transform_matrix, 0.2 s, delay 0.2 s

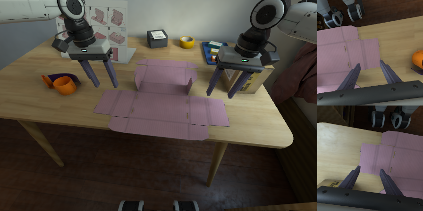R 499 -232 79, 2 7 -100, 12 99 7, 70. L 552 213 78, 0 -7 -100, 12 99 -7, 70. Base. Head 0 50. Camera 147 0 424, 64 0 -77, 0 -100 0
right matrix: -0.993 0.119 0.017 0.499 0.120 0.991 0.066 -0.232 -0.009 0.068 -0.998 0.079; gripper: 0.070
left matrix: -0.993 0.117 -0.005 0.552 0.117 0.991 -0.071 0.213 -0.003 -0.071 -0.997 0.078; gripper: 0.070
base: 0.000 0.000 0.000
head: 0.001 0.872

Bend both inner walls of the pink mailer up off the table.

right matrix: -0.993 0.119 0.009 0.469 0.120 0.991 0.066 -0.246 -0.001 0.066 -0.998 0.050
left matrix: -0.993 0.117 -0.011 0.527 0.117 0.991 -0.070 0.234 0.003 -0.071 -0.997 0.049
